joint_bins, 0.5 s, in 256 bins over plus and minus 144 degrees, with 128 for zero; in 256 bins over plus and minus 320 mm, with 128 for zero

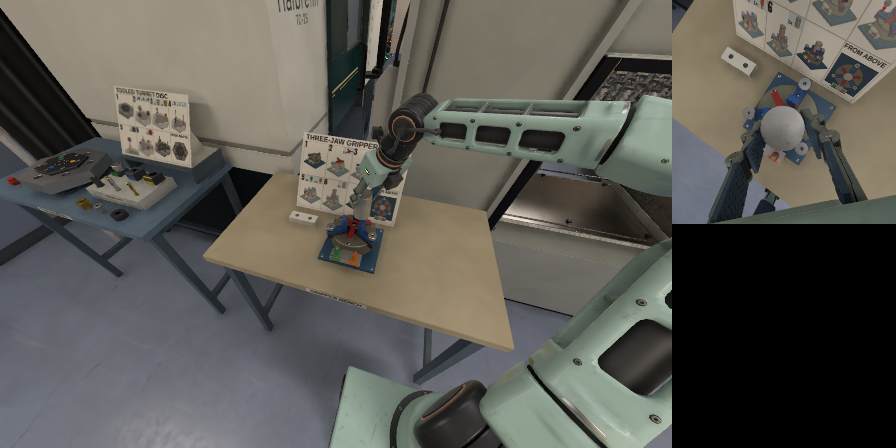R joints 44 47 94 111 123 -57 21, 492 231 244, 28 29 -92, 73 -68 0, 50. Torso joints 373. Base. Head 17 47. Camera -3 160 659, 65 20 -73, 30 -95 0

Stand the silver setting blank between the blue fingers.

122 128 123 126 126 130 131 75 128 128 128 128 128 128
